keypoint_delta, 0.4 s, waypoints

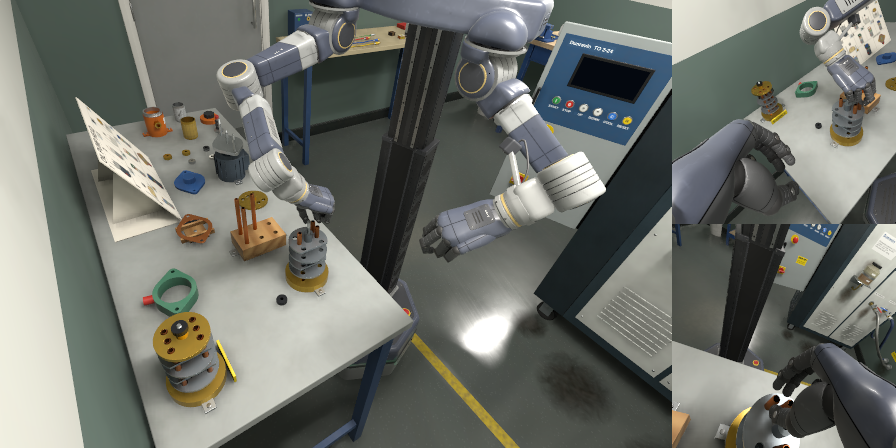R -12 604 706, -7 98 19, 92 -1 40, 16, tips 14 31 125, 24 62 126, 6 62 125, -10 39 65, -21 39 59. L 230 466 493, -9 94 33, 97 1 24, 18, tips 15 -30 124, 24 -63 126, 6 -64 126, -10 -40 66, -21 -39 59. Base. Camera 1613, 5 66 75, 100 -8 0

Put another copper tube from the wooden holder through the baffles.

R401443546529500523535496496t500500500i500501500m500499500r500501501l500500500 L372528573511502494501503496t500500500i500500500m500500500r500500500l500500500 B500500500
